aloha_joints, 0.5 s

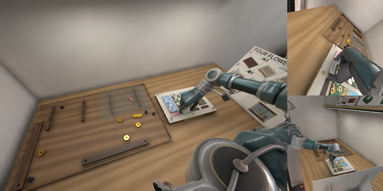R joints 83 111 -103 99 129 -69 -95, 267 -477 39, -1 0 -100, 37 93 0, 33, tips 15 14 124, 14 80 125, 6 44 73, -10 40 65, -22 39 57. Torso joints 636. Base. Head -38 46. Camera 114 -55 559, 55 -42 -72, -61 -79 0
[1.449, 1.944, -1.801, 1.721, 2.251, -1.209, -1.660, 0.34, 0.015, 0.014, 0.124, 0.014, 0.080, 0.125, 0.006, 0.044, 0.073, -0.010, 0.040, 0.065, -0.022, 0.039, 0.057, 0.636, 0.000, 0.000, 0.000, -0.662, 0.804]

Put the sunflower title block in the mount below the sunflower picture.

[1.449, 1.944, -1.801, 1.717, 2.253, -1.211, -1.663, 0.35, 0.015, 0.014, 0.124, 0.014, 0.080, 0.125, 0.006, 0.044, 0.074, -0.010, 0.040, 0.065, -0.022, 0.039, 0.059, 0.636, 0.000, 0.000, 0.000, -0.661, 0.804]
